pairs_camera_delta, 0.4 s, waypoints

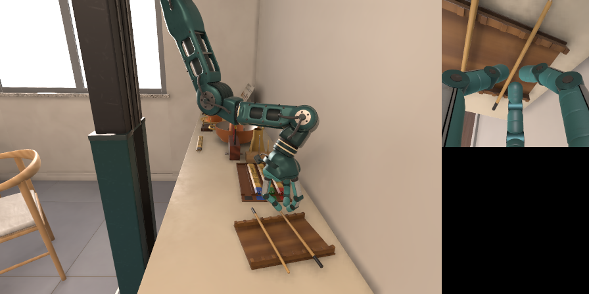R 180 163 650, 16 95 28, 98 -18 3, 14, tips 0 -18 151, 12 7 151, -12 7 151. Base. Camera 460, 1 -94 -35

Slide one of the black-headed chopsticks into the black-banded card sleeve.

position x=-50 y=+25 z=-32 rotation rx=+3.2 ry=-9.5 rz=+6.7 grip=+7 thumb thumb_x=+0 thumb_y=-1 thumb_z=+1 index index_x=+4 index_y=+3 index_z=+2 middle middle_x=-4 middle_y=+3 middle_z=+2 | base forward=+0 left=+0 turn_left=+0.0
